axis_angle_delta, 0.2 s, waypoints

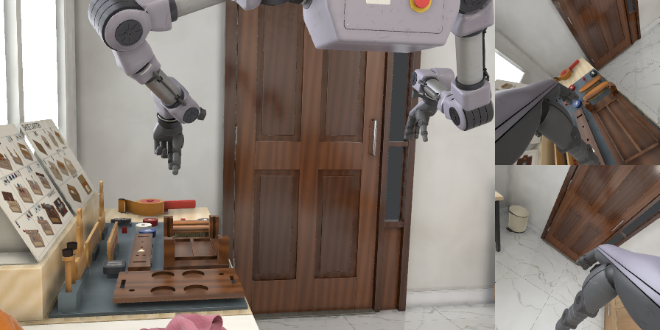R 592 -425 340, 0 0 -100, 100 0 0, 96, tips 15 -12 123, 26 105 124, 5 106 125, -16 106 122, -40 102 103. L 323 420 265, 0 0 -100, -100 0 0, 96, tips 15 12 123, 26 -105 124, 5 -106 125, -11 -40 71, -27 -37 66. Base. Camera -1051 452 438, 98 -17 -12, -16 -99 2

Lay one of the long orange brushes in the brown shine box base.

right position: 0.0 0.0 0.0
left position: 0.0 0.0 0.0; thumb: 0.0 0.0 0.0; ring: 0.0 0.0 -0.5; little: 0.0 -0.1 -0.6
